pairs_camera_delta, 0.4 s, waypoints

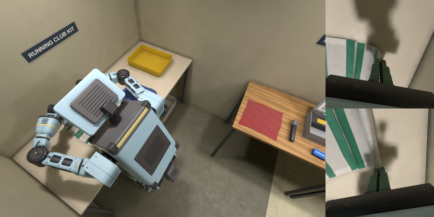R -611 -63 1367, -10 49 86, -85 -49 18, 4. L -735 123 1240, -16 55 82, -86 -49 16, 4. Base. Camera 1204, 0 -55 -83

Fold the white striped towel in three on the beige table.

R: position x=+2 y=+0 z=-1 rotation rx=+0.2 ry=-0.4 rz=+0.3 grip=-1 | L: position x=+1 y=+0 z=-1 rotation rx=+0.1 ry=+0.0 rz=+0.1 grip=-1 | base forward=+0 left=+0 turn_left=+0.0
